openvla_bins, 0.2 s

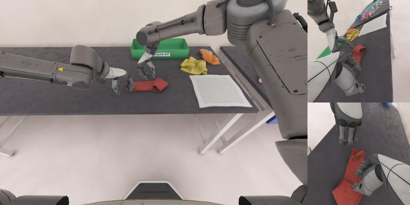R -21 -148 673, 37 67 64, -90 8 43, 23, tips 15 31 134, 25 70 135, 7 70 135, -12 70 132. L -149 -59 594, 0 66 75, -74 51 -44, 40, tips 14 -23 134, 25 -79 135, 6 -79 135, -11 -79 132. Base. Head 0 49. Camera 482, 0 -66 -75

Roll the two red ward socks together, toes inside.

136 128 124 133 108 141 55 128 128 128 128 128 128 128 128 128 128 128 128 128 128 128 128 128 128 98 128 128 128 128 128 128 128 128 128 128 128 128 128 128 128 128 128
